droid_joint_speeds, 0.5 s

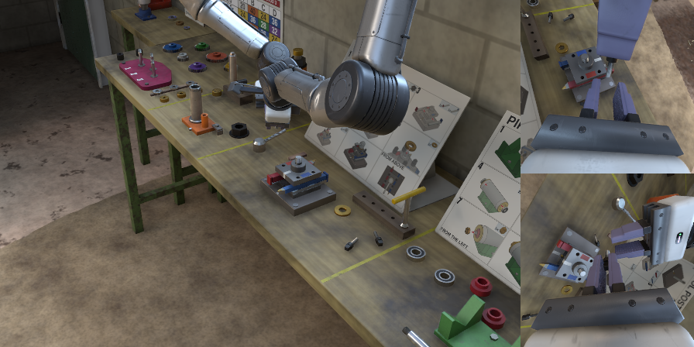R joints -30 20 -71 105 -37 -45 122, -15 54 191, 31 48 -82, 53 63 57, 9. L joints -19 38 -54 101 71 -52 76, 15 101 153, -44 -67 -59, -83 56 -2, 24. Torso joints 710. Base. Camera -717 -904 818, 47 69 -55, 82 -57 -1

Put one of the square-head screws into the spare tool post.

[0.22, 0.09, -0.13, 0.11, 0.37, -0.34, -0.37, 1.00, 0.10, 0.19, -0.08, 0.18, -0.24, -0.15, -0.18, 0.75, -0.001, 0.000, 0.000, 0.000]
